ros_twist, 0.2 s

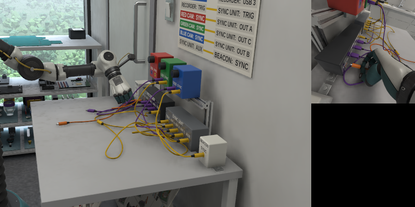R 640 -413 9, 38 -15 -91, -28 -96 3, 0, tips 17 37 106, 20 51 108, 7 45 63, -10 43 56, -22 42 51. Base. Camera -37 -1670 494, 50 80 -31, 85 -52 3

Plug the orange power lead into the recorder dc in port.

twist: {linear: {x: 0.018, y: -0.008, z: -0.001}, angular: {x: 0.00, y: 0.00, z: 0.04}}
gripper: {position: 0.001}
thumb: {thumb_x: 0.002, thumb_y: -0.003, thumb_z: 0.006}
index: {index_x: 0.000, index_y: 0.000, index_z: 0.000}
middle: {middle_x: 0.000, middle_y: 0.000, middle_z: 0.000}
ring: {ring_x: 0.000, ring_y: 0.000, ring_z: 0.000}
little: {little_x: 0.000, little_y: 0.000, little_z: 0.000}
cmd_vel: {linear: {x: 0.000, y: 0.000}, angular: {z: 0.00}}
